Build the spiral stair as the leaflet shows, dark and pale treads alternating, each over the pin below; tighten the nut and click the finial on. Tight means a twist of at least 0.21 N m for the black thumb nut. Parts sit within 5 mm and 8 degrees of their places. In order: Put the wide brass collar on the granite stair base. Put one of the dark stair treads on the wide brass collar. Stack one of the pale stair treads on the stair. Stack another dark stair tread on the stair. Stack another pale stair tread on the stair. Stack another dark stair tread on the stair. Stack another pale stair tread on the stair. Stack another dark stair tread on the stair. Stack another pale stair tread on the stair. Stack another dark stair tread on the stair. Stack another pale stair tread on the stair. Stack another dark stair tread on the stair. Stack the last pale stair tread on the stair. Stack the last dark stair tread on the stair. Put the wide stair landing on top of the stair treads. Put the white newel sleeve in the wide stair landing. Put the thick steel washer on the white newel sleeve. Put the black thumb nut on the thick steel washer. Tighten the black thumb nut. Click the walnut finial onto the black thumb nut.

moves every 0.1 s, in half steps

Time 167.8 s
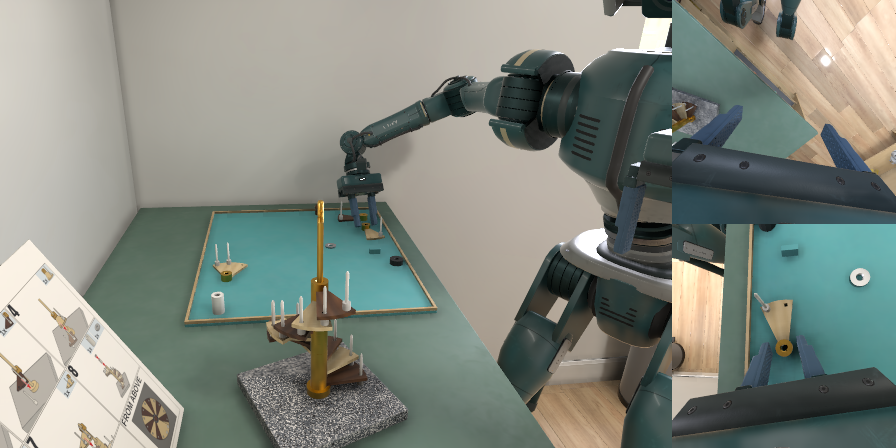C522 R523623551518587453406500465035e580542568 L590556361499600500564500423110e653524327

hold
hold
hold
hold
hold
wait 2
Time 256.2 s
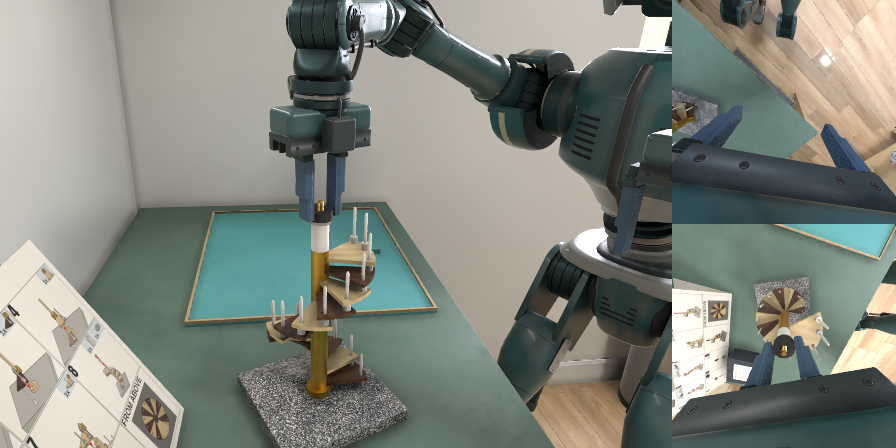C522 R498557392500600501586500551029e526500462 L590556361499600500564500423110e653524327

R503496500499608502500
R501496498499600502500e512482495
R501496498500564500500
hold
hold
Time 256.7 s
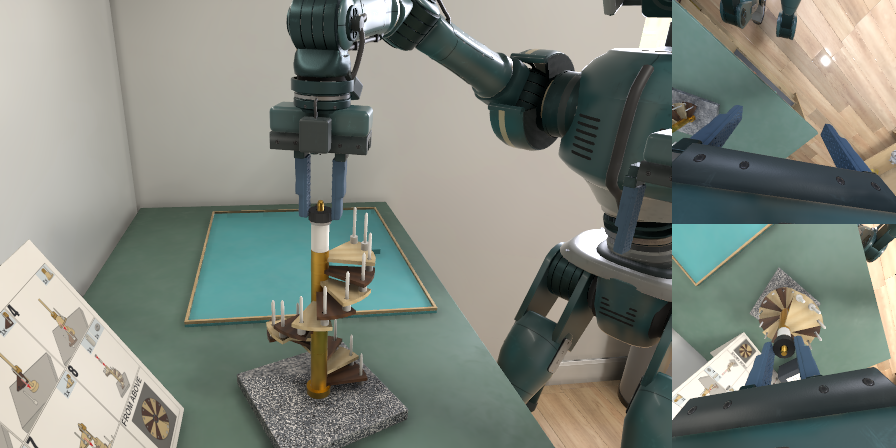C522 R498557392500600501599500484029e528497461 L590556361499600500564500423110e653524327

hold
R501496498497484500514
R501498498498462499509
R500500500500432500500
R499502502502406501500
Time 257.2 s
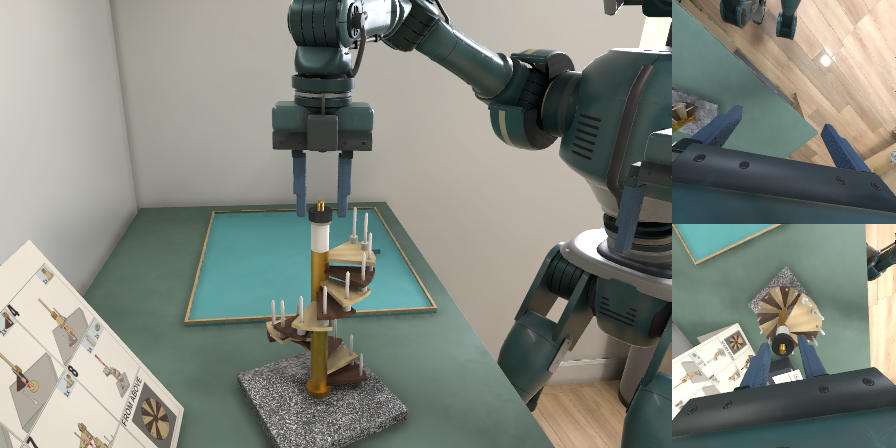C522 R499556392500600500599500512038e527498462 L590556361499600500564500423110e653524327

R500502503502394501500
R500502500500392500500
R500500500500392500500
R499500502500392500500
R500500500500392500500
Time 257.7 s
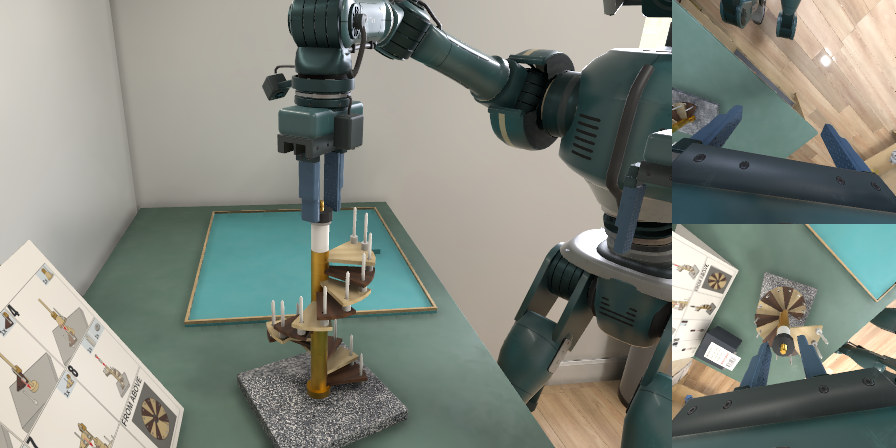C522 R499556392500600500542500591038e525502463 L590556361499600500564500423110e653524327

R500502500500392500500
R500500500502392501500e497506500
R500500500502392501500
R501500498500390500500
R499502502500392500500
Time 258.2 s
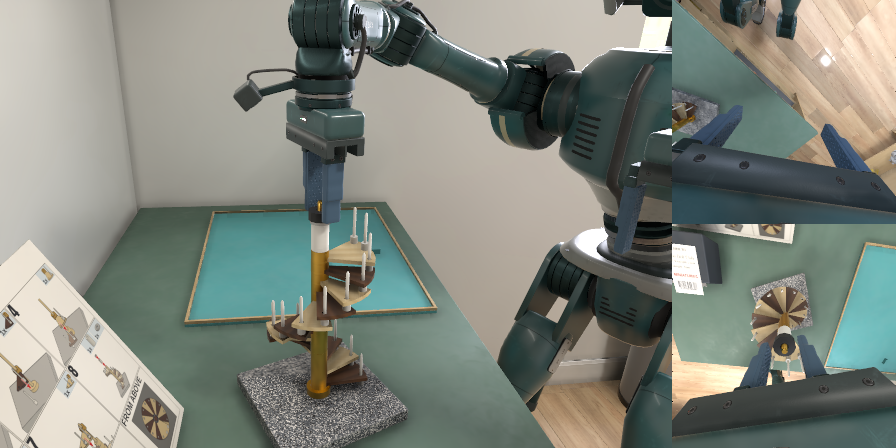C522 R499556392500600500452500588038e524505463 L590556361499600500564500423110e653524327

R499500502500392500500
R500500500500392500500
R500500500500392500500
R500500500500392500500e500502500
R500500500500392500500
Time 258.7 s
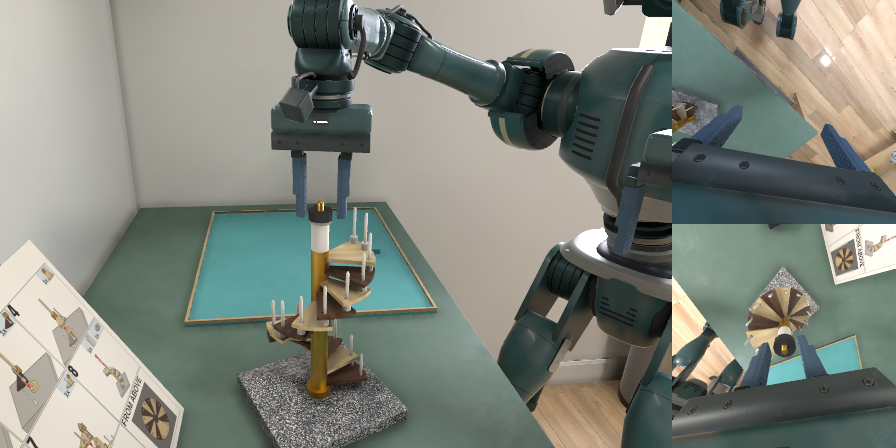C522 R499556392500600500400500494038e523507463 L590556361499600500564500423110e653524327

R500498500500392500500
R500500500500392500500
R500502500500392500500
R500500500500390500500
R500500500500392500500
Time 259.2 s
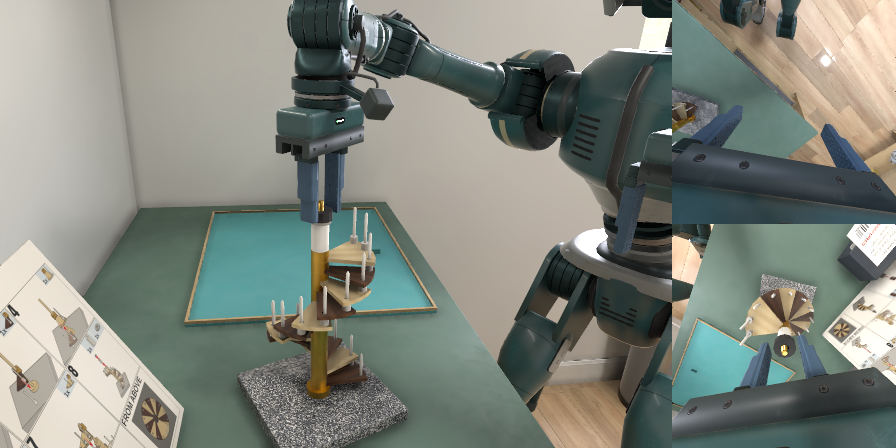C522 R499556392500600500454500411038e522510463 L590556361499600500564500423110e653524327

R500500500500392500500
R500500500500392500500
R500500500502392501500e500502497
R500500500502392501500
R501500498500392500500
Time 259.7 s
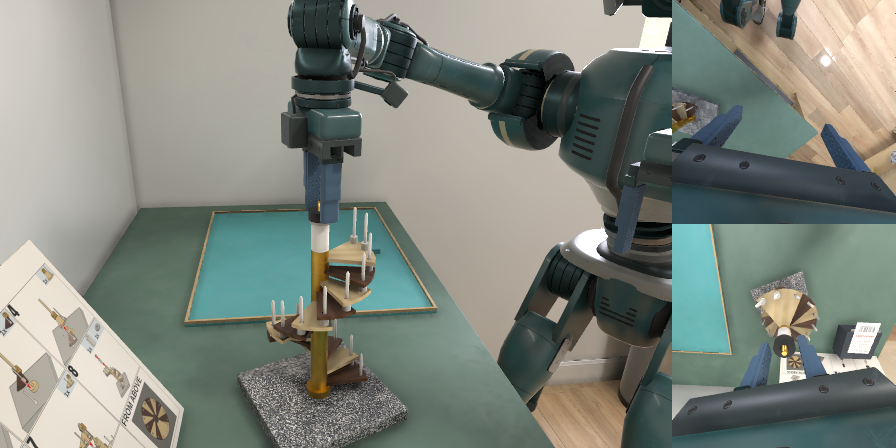C522 R499556392500600500552500414038e521511463 L590556361499600500564500423110e653524327

R500500500500400500500
R500500500500438500500
R500500500500478500500
hold
hold
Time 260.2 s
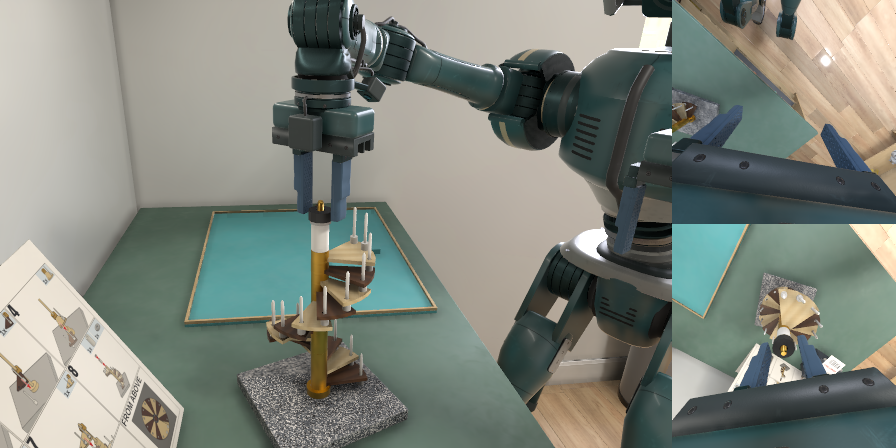C522 R499556392500600500586500449038e521512463 L590556361499600500564500423110e653524327

R500502500500516500481
R500502500500538500500
R500502500500568500500
R500500500500594500500e503490500
R500500500500606500500
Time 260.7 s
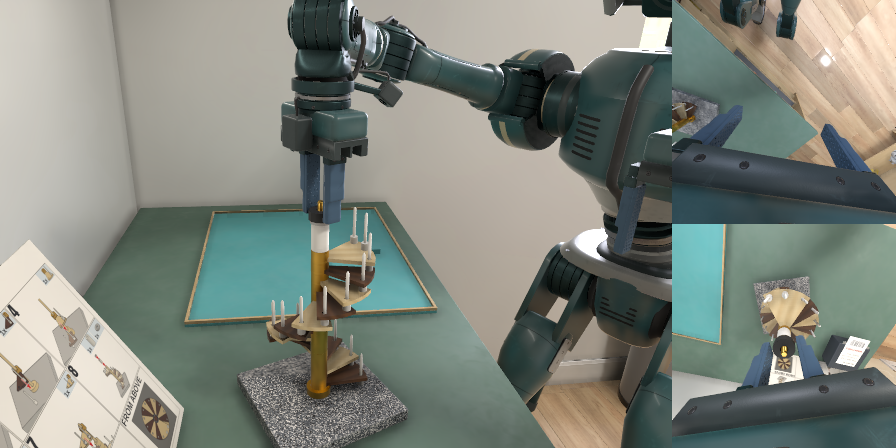C522 R499557392500600500552500414030e521511463 L590556361499600500564500423110e653524327

R500500500500608500500
R500500500500608500500
R499500502500608500500
R499500502500608500500
R499500502500608500500e505488504
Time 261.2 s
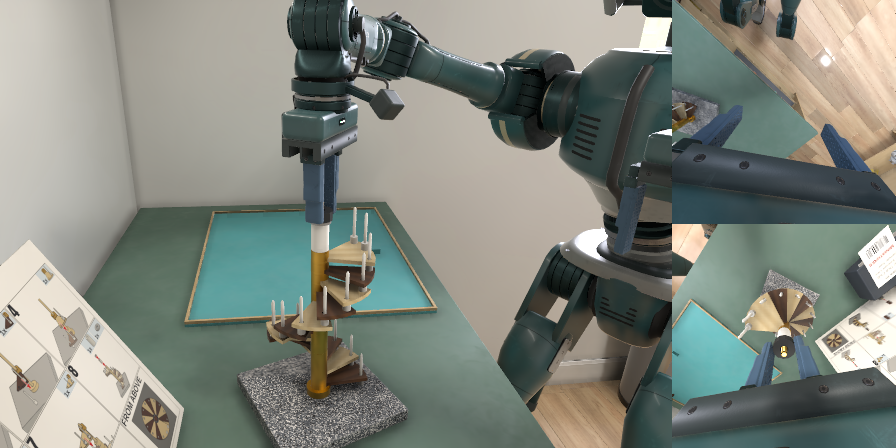C522 R499557392500600500454500411029e522510463 L590556361499600500564500423110e653524327

R499500502500608500500
R500500503500610500500
R500498503500610500500
R500498503500608500500
R500498503500608500500
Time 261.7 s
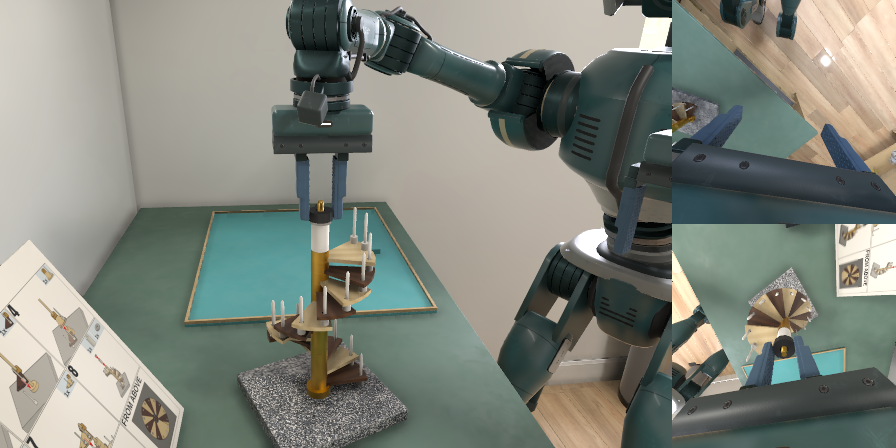C522 R498557392500600500400500494029e523508463 L590556361499600500564500423110e653524327

R500498503500608500500
R500498503500608500500e504486501
R502498501500608500500
R502498501500608500500
R503498503500608500500
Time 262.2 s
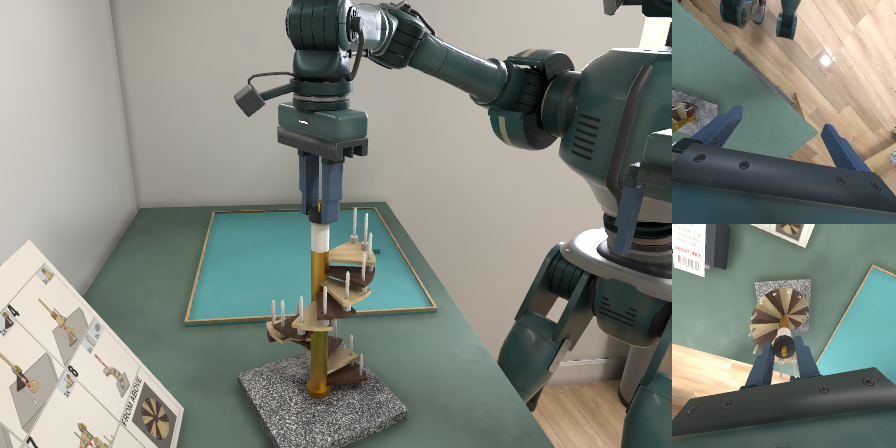C522 R498557392500600500443500582029e524505463 L590556361499600500564500423110e653524327

R503498503500610500500
R502498501500608500500
R502498501500608500500e508484497
R503498500500608500500
R503498500500608500500
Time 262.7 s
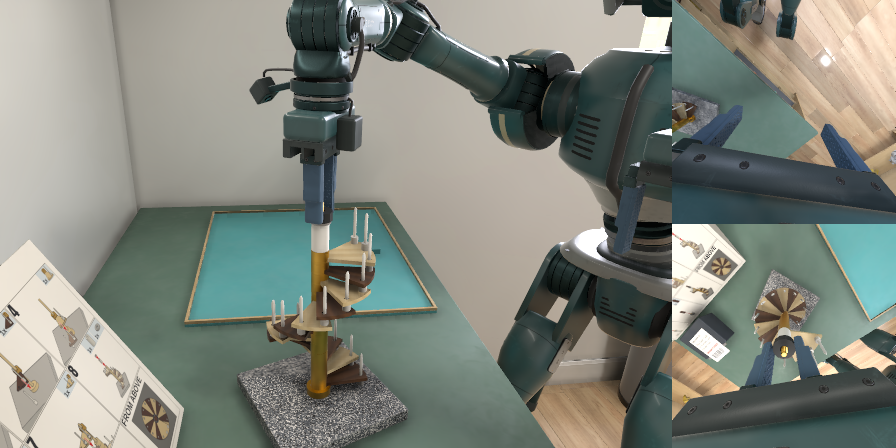C522 R498557392500600500541500591029e525502462 L590556361499600500564500423110e653524327

R503498500500608500500
R503498500498610499500
R503498500498608499500
R501498498500608500500
R501496498500602500500
